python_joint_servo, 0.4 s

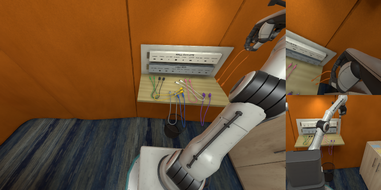R joints 42 28 37 -16 99 -52, 603 -387 1189, -1 0 -100, 96 -30 -1, 0, tips 24 58 155, 27 75 157, 10 64 89, -14 61 79, -31 60 72. Torso joints 353. Base. Camera 20 160 1419, 67 5 -74, 7 -100 0
arm.servo_j([0.730, 0.482, 0.640, -0.276, 1.720, -0.915])
arm.gripper.move(0.000)
arm.move_thumb(0.024, 0.058, 0.155)
arm.move_index(0.027, 0.075, 0.157)
arm.move_middle(0.010, 0.064, 0.089)
arm.move_ring(-0.014, 0.061, 0.079)
arm.move_little(-0.031, 0.060, 0.072)
torso.move(0.353)
base.move(0.000, 0.000, 0.000)

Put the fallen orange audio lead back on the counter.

arm.servo_j([0.750, 0.423, 0.803, -0.171, 1.618, -0.984])
arm.move_thumb(0.025, 0.067, 0.150)
arm.move_index(0.028, 0.065, 0.152)
arm.move_middle(0.010, 0.063, 0.089)
arm.move_little(-0.030, 0.059, 0.072)
